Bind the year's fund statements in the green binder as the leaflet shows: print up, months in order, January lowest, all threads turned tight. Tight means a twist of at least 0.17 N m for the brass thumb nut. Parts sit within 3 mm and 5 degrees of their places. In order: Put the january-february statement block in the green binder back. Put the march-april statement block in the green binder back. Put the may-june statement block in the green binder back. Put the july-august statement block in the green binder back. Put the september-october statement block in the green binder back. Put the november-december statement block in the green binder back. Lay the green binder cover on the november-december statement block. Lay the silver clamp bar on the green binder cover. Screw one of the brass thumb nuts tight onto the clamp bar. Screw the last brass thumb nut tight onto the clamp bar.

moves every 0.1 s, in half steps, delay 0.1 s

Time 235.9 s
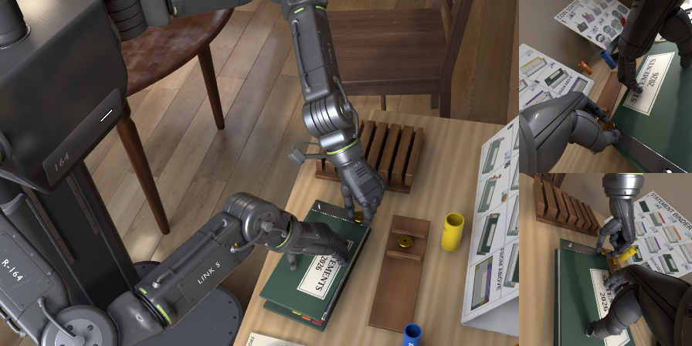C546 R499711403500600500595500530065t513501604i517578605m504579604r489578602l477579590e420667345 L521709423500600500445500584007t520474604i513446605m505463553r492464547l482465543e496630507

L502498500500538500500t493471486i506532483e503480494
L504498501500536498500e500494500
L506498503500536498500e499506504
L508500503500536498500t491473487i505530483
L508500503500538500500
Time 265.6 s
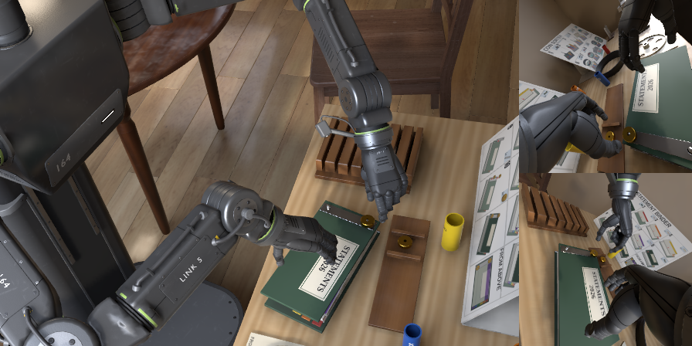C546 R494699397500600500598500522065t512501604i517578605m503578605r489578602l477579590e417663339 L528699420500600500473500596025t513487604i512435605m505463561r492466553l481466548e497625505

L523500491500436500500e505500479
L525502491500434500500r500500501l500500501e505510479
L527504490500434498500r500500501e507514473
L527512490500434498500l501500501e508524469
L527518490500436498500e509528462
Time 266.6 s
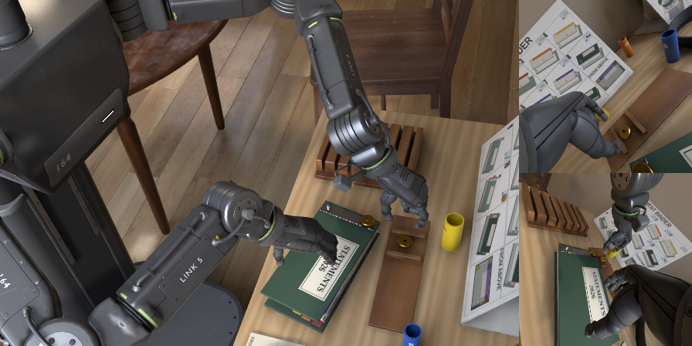C546 R494699397500600500598500522065t512501604i517578605m503578605r489578602l477579590e417663339 L540707416499600500409499541024t513486604i512435605m505464562r492466555l482467550e499629493

hold
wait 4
L498498500
hold
L496496501
hold
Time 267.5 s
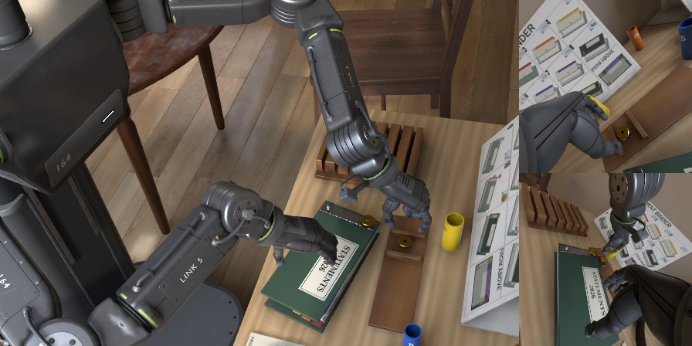C546 R494699397500600500598500522065t512501604i517578605m503578605r489578602l477579590e417663339 L541709416500600500405500532024t513486604i512435605m505464562r492466555l482467550e499632489

hold
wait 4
L498520496
L495540493
L495552493
L495550495
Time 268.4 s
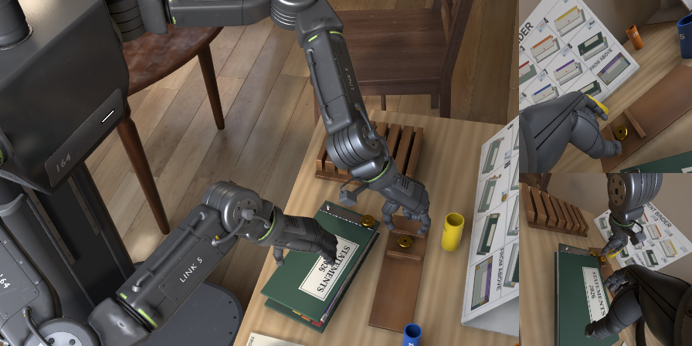C546 R494699397500600500598500522065t512501604i517578605m503578605r489578602l477579590e417663339 L540712415500600500405500532024t513486604i512435605m505464562r492466555l482467550e499634488

L498534498500498500500
hold
hold
hold
hold
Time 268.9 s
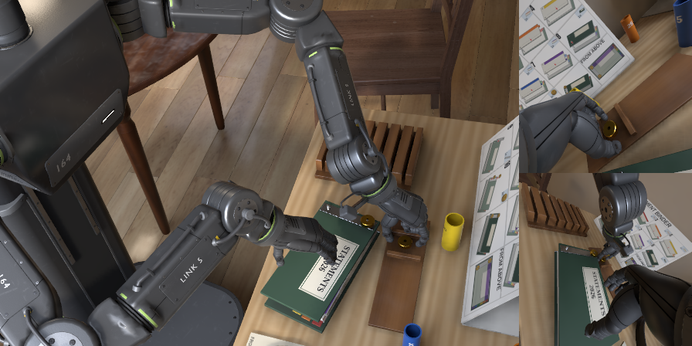C546 R494699397500600500598500522065t512501604i517578605m503578605r489578602l477579590e417663339 L540718415500600500405500531024t513486604i512435605m505464562r492466555l482467550e498638486

Lt500495500i500505500
hold
Lt500495500i500505500
Lt500496500i500504500
Lt500496500i500504500
Lt499496500i500504500
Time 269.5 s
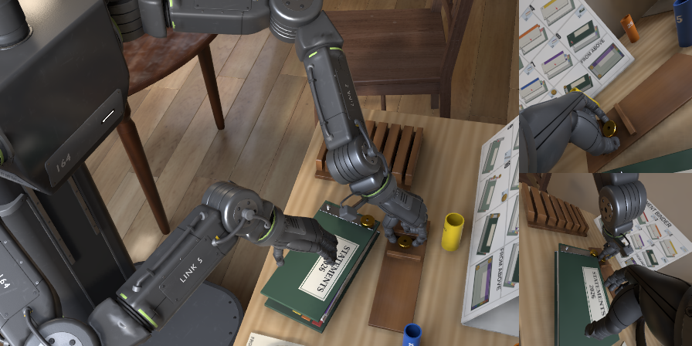C546 R494699397500600500598500522065t512501604i517578605m503578605r489578602l477579590e417663339 L540718415500600500405500531015t513480604i513442605m506464562r492466555l482467550e498638486

Lt499496500i500505500
Lt500499500i500501500
Lt501493498i501507498m500500499r500500499l500500499
Lt501486496i502513496m500500497r500500497l500500498
Lt502482494i503517494
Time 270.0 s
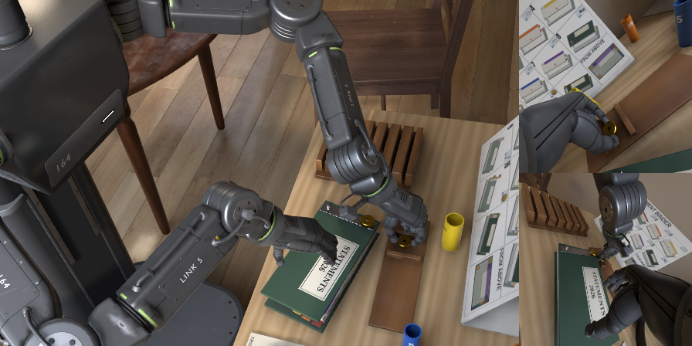C546 R494699397500600500598500522065t512501604i517578605m503578605r489578602l477579590e417663339 L540718415500600500405500531011t513478604i513444605m506464562r492466555l482467550e498638486

Lm500500497l501500498
Li503517494m500500497r500500498l501500498
Lr500500498
Lm500500497r500500498l500500498
hold
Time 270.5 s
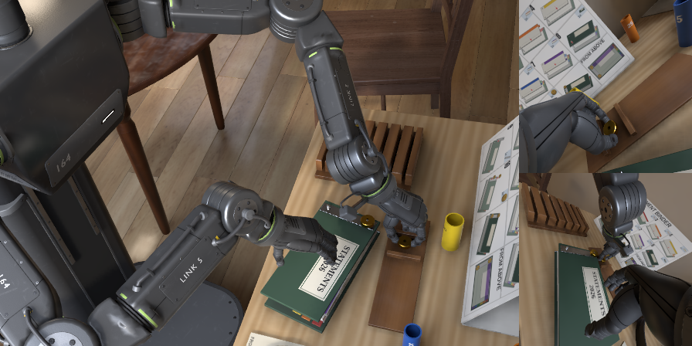C546 R494699397500600500598500522065t512501604i517578605m503578605r489578602l477579590e417663339 L540719415500600500405500531009t513476604i514445605m506464557r492466551l483467547e498638486

Lm500500497r500500498l500500498
hold
R500500502 L498496500
R512506513 L498476500m500499499r500499498l500499499e502482500
R525516523 L496450501
R534530530500498500500 L494418503500502500500
R532542530 L487398506500504500500t503484495r499499499l500499499
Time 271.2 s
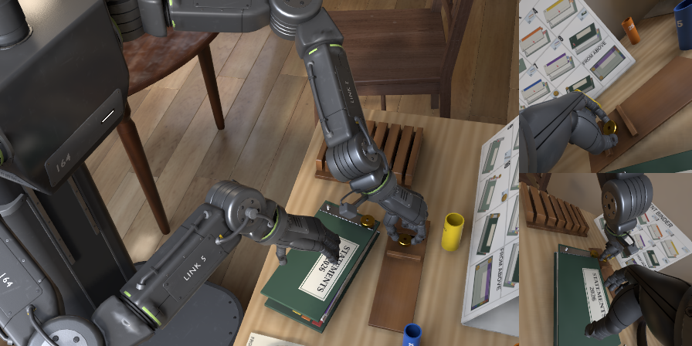C546 R496700398500600500598500522065t512501604i517578605m503578605r489578602l477579590e419664341 L540716415500600500405500531010t513476604i514445605m506463553r492466548l482466544e499636487

R523548521 L458410522500514500500e499448553
R509546511 L424436536502524500500e493458573
R502532504 L398466552502534500500e487474586
L384484557500538500500e482488591
Re502502504 L381496562500540500500e477492590
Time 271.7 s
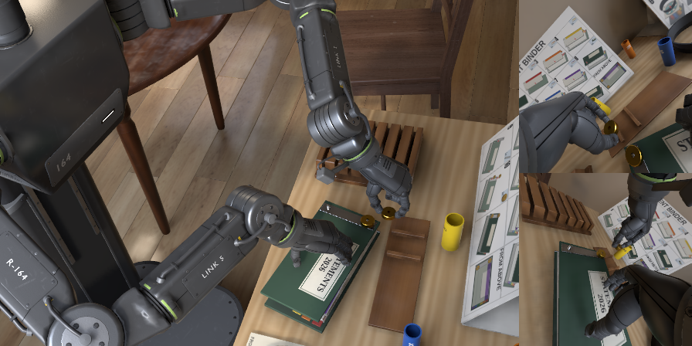C546 R501709402499600500597501523065t512501604i517578605m503578605r489578602l477579590e421667347 L531700419501600500409500541010t514476604i514445605m506463553r491465547l482465543e498627498

L384500557500538502500
L401508549500532502500
L424514536500526502500
L454514522
hold
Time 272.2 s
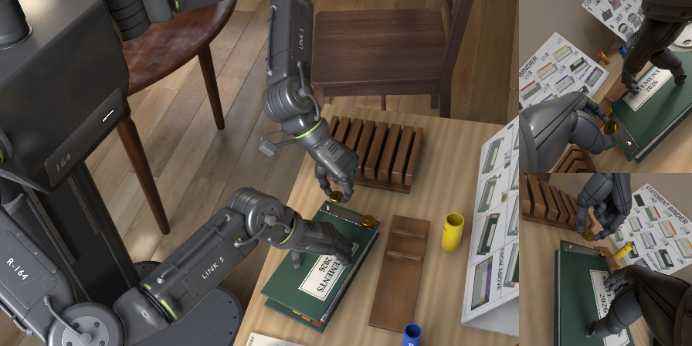C546 R501710403500600500597500523065t512501604i517578605m503578605r489578602l477579590e421667347 L510701430501600500422501562010t514476604i514445605m506463553r491465547l482465543e493627514

L490502503
hold
hold
hold
hold
Lt503483495i501517494r500499500
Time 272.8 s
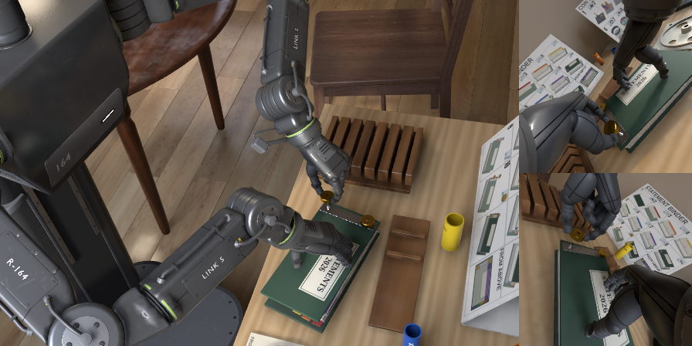C546 R501710403500600500597500523065t512501604i517578605m503578605r489578602l477579590e421667347 L507702432500600500424500565010t514476604i514445605m506463553r491465547l482465543e492627516

hold
hold
R498502498
R498508498
R498512498
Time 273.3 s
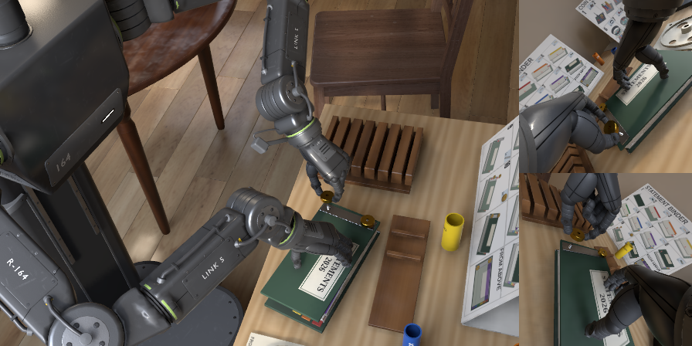C546 R501710403500600500597500523065t512501604i517578605m503578605r489578602l477579590e421667347 L507702432500600500424500565010t515476604i513445605m506463553r491464547l482465543e492627516

R496516501
R496520499
R496524499 Lt500483495
hold
R496524499t501501500m500501501 L500500498
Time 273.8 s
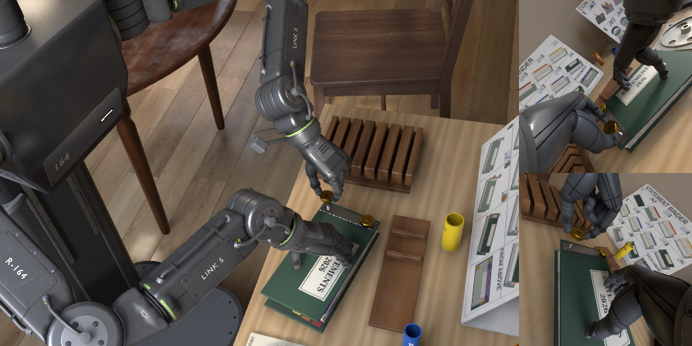C546 R501710403500600500597500523065t512500604i517578605m503578604r489578602l477579590e421668347 L507702432500600500424500565010t515476604i513445605m506463553r491464547l482465543e492627516

Ri501501500
hold
Rm501501502
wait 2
R496526499t502502501
R496528499m501502502
Lt500483495
Rt502503501
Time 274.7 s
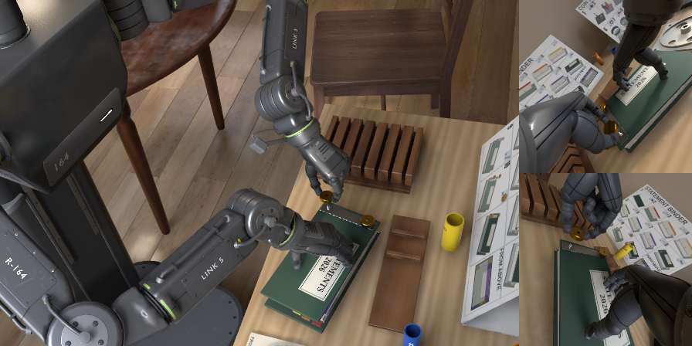C546 R501711403501600500597499523066t512499604i518578605m503577605r489578602l477579590e421668347 L507702432500600500424500565010t515476604i513445605m506463553r491464547l482465543e492627516

Rm501503502
hold
Rt502504501m501504502
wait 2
Rm501505502
L502502500
Rt502504500
Rt502505500
L502500498
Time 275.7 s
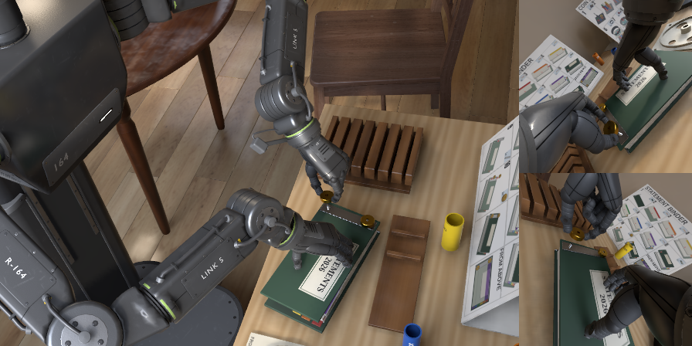C546 R501710403501600500597499523065t512500605i518578605m503577605r489578602l477579590e422668347 L507702432500600500424500565010t513477604i513445605m506463553r491464547l482465543e492627516

Rm501506503
hold
L502500500
L502508502
L504522501
L504528501
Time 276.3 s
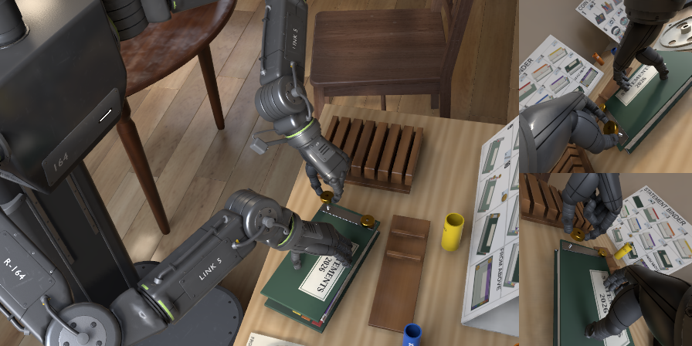C546 R501710403502600500597498523065t512500604i518578605m504578606r489578602l477579590e421668347 L507702431501600500424501565010t513477604i513445605m506463553r491464547l482465543e493628516

Rt503505501m500506501 L504522501
hold
hold
Lt500483494
Rt503506501m500507501
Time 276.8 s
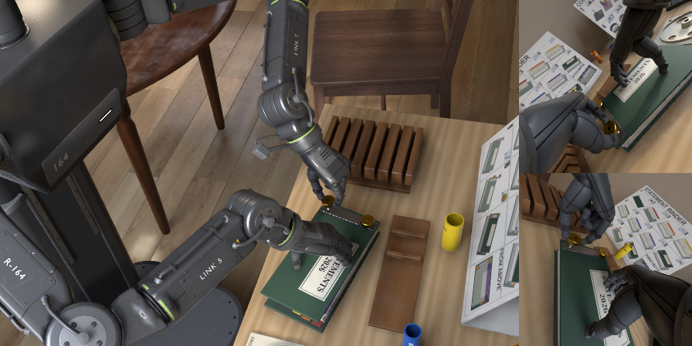C546 R501710403501600500597499523065t512500604i518578605m503578605r489578602l477579590e421668347 L507706432501600500424500565010t513477604i513445605m506463553r491464547l482465543e493629515

hold
L502504500
L502508498
L502512498
L500512498
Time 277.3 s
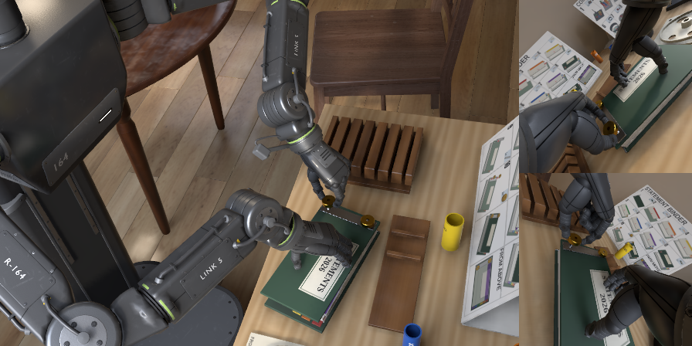C546 R501710403501600500597499523065t512501604i518578605m503578605r489578602l477579590e421668347 L507706432501600500424500565010t512476604i513445605m506463553r491464547l482465543e493630515

L500512500
Rt503505501 L502512500
L502510500
Lt503483495
hold
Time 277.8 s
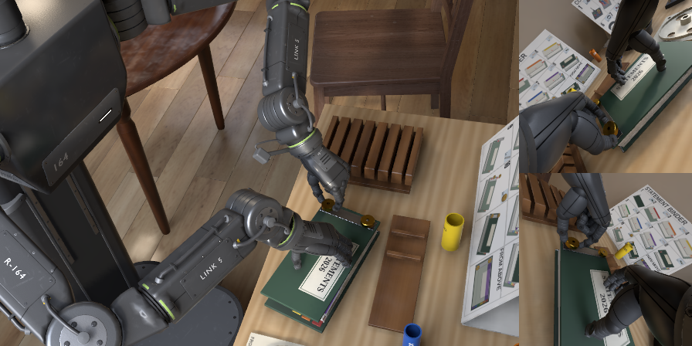C546 R501710403501600500597499523065t512501605i518578605m503578605r489578602l477579590e421668347 L507708432501600500424500565010t512477604i513445605m506463553r491464547l482465543e493631515

hold
L493502507500500502500t501491498i501508498
Rm501507502 L483502510t499500500i500500501
L472502502t500501500i500499500e501496496
L468502486t500504500e508500483
R496528499 L490502469i501505499
